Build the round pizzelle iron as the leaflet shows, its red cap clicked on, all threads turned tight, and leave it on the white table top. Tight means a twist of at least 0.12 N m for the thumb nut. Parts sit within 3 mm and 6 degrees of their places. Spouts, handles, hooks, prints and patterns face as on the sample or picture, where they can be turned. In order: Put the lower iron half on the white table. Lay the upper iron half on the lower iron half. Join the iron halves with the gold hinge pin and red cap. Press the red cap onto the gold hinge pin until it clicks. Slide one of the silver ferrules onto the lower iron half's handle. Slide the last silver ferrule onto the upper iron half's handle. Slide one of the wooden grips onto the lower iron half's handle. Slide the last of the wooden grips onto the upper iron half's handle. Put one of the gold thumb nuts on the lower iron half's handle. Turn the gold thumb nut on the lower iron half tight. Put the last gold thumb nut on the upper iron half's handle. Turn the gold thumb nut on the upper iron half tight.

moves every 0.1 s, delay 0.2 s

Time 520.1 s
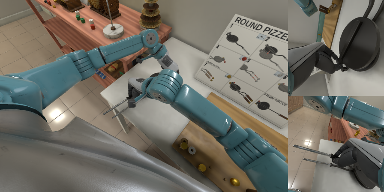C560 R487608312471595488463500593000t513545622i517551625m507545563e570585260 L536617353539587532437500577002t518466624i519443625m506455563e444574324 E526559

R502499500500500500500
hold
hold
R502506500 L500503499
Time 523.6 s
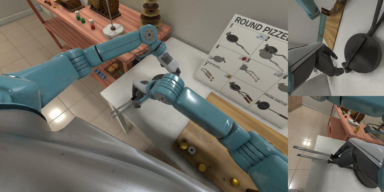C559 R491614315471595489463500593000t511545622i517550625m507545563e573586259 L535612351539587532437500577024t515480624i515426625m506457574e441573325 E526559

hold
hold
R498499499
R497499499
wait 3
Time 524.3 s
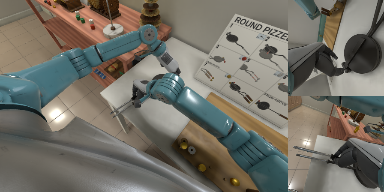C559 R490614316471595489463500593000t511545622i517550625m507545563e573586259 L535612351539587532437500577024t515480624i515426625m506457574e441573325 E526559

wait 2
Rt504510496i502489495
Rt500501500i500499500
R500498500t500499500i500501500
Rt500499500i499501500
R501497500t501498499i500501499
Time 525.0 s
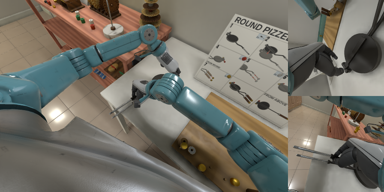C559 R490614315471595489463500593000t511544622i518552625m507545563e573586259 L535612351539587532437500577024t515480624i515426625m506457574e441573325 E526559

R502495500t502493501i499507500m500500502
R503491501t503486502i498513500m500500504
R503486501t503485502i498514500m500497506
R503482501t503490501i499509500m500499507
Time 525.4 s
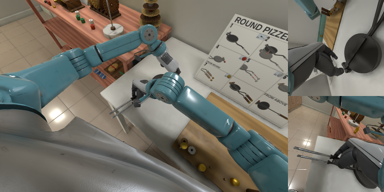C559 R491613315471595489463500593000t512538622i517557625m507545564e573585259 L535612351539587532437500577024t515480624i515426625m506457574e441573325 E526559

R504479501m500501504
R504480502m500501504
R504483502
R502490501
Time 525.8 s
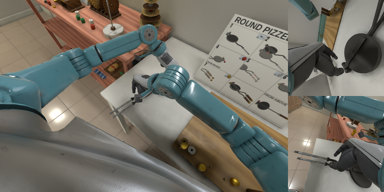C559 R492606316471595489463500593014t515526624i515568625m507544571e574583261 L535612351539587532437500577024t515480624i515426625m506457574e441573325 E526559

R501496500m500500502
hold
hold
B499500499
